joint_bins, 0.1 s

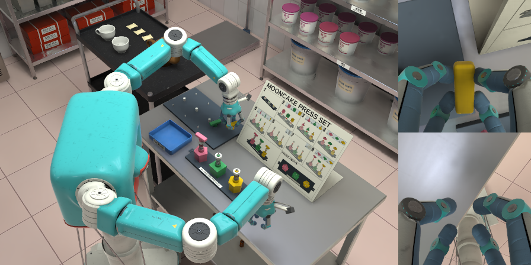R joints 84 45 -72 77 -88 90 27, 547 -205 103, -1 0 -100, -93 -36 1, 27, tips 0 -20 123, 20 0 123, 0 20 123, -20 0 123. L joints 89 68 -90 101 -83 68 29, 498 289 85, 10 -6 -99, 94 -33 12, 23, tips 0 18 121, 19 0 122, 0 -19 122, -18 0 122. Torso joints 424. Base. Camera 319 -1009 1339, 2 71 -71, 100 -4 -1

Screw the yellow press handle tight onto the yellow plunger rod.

128 128 128 128 128 128 128 54 128 128 128 128 128 128 128 128 128 128 128 128 133 122 127 130 127 130 150 16 128 128 128 128 128 128 128 128 128 128 128 128 128 128 128 128
